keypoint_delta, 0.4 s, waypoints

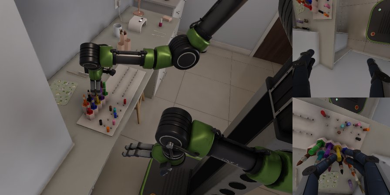R -161 642 589, 0 99 -12, 4 -12 -99, 19, tips 0 -19 146, 12 18 146, -12 18 147. L 60 579 234, -45 88 15, 84 47 -27, 126, tips 0 75 145, 12 -74 147, -12 -74 147. Base. Camera 785, 8 75 66, 99 -11 0

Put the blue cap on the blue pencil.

R553537458492501502541500510t500500500i500500500m500500500 L500500500
